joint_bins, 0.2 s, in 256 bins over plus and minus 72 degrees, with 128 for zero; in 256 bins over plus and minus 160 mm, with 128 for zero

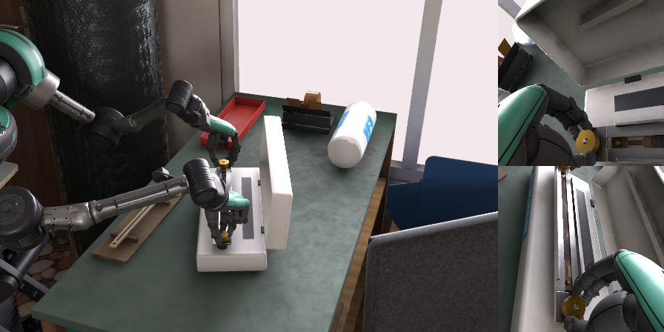R joints 80 21 -55 53 87 -75 -50, 652 -93 86, 0 0 -100, 31 95 0, 18, tips 16 29 124, 24 64 125, 6 61 125, -10 40 58, -21 41 52. L joints 48 18 -24 97 1 -105 52, 599 215 85, 0 -1 -100, -81 -58 1, 18, tips 13 -29 124, 24 -63 125, 6 -61 124, -10 -40 58, -22 -40 53. Torso joints 220. Base. Camera 854 -1092 847, -12 85 -50, 99 14 -1

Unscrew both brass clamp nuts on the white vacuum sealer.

128 128 128 128 128 128 128 9 128 128 128 128 128 128 128 128 128 128 128 128 128 129 127 128 128 128 128 128 128 128 9 129 128 128 128 128 128 128 128 128 128 127 127 128 127 127 128 128 128 128
